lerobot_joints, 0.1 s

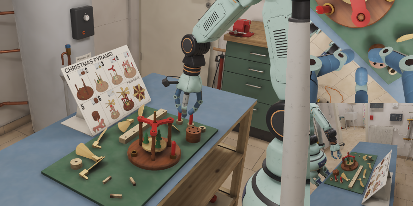R joints 13 4 127 9 39 51, 351 -66 172, 6 5 -100, 33 -95 -3, 23, tips 0 -20 146, 17 9 146, -16 10 146. Torso joints 274. Base. Camera -161 903 738, 50 -75 -44, -83 -56 2
{"j1.pos": 13.1, "j2.pos": 4.2, "j3.pos": 127.1, "j4.pos": 8.7, "j5.pos": 38.5, "j6.pos": 51.5, "grip.pos": 16, "thumb_x.pos": 0.0, "thumb_y.pos": -19.5, "thumb_z.pos": 146.4, "index_x.pos": 17.1, "index_y.pos": 9.3, "index_z.pos": 146.1, "middle_x.pos": -16.4, "middle_y.pos": 9.7, "middle_z.pos": 146.3, "t1.pos": 274.4, "forward.pos": 0.0, "left.pos": 0.0, "turn_left.pos": 0.0}

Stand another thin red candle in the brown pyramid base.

{"j1.pos": 20.4, "j2.pos": 9.7, "j3.pos": 120.3, "j4.pos": 10.8, "j5.pos": 42.0, "j6.pos": 48.5, "grip.pos": 16, "thumb_x.pos": 0.0, "thumb_y.pos": -19.6, "thumb_z.pos": 146.3, "index_x.pos": 17.2, "index_y.pos": 9.8, "index_z.pos": 146.3, "middle_x.pos": -16.2, "middle_y.pos": 9.8, "middle_z.pos": 146.3, "t1.pos": 274.3, "forward.pos": -0.1, "left.pos": -0.2, "turn_left.pos": 0.0}
